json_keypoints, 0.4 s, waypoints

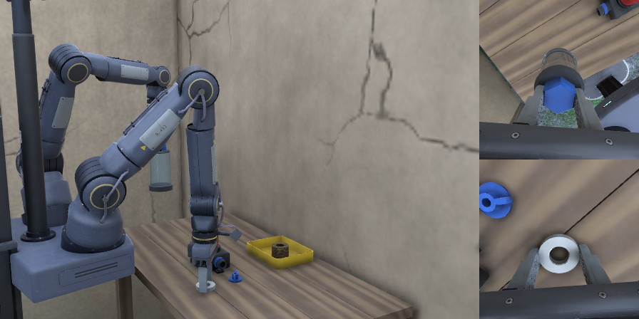R 300 -308 15, -1 0 -100, -76 -65 0, 50. L 412 81 341, 0 0 -100, -72 -70 0, 37. Base. Camera -491 -1358 589, 65 74 -18, 75 -66 -1
{"right": {"points": [300.8, -308.1, 135.2, 326.8, -284.9, 15.1, 273.4, -330.3, 15.2]}, "left": {"points": [412.5, 81.0, 460.6, 391.7, 60.6, 340.8, 432.9, 100.4, 340.5]}, "base": [0.0, 0.0, 0.000]}

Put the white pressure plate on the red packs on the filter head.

{"right": {"points": [308.8, -299.9, 225.1, 331.2, -279.9, 105.1, 285.4, -318.8, 105.1]}, "left": {"points": [412.1, 80.9, 461.2, 394.9, 63.9, 341.3, 429.0, 96.8, 341.1]}, "base": [0.0, 0.1, 0.000]}
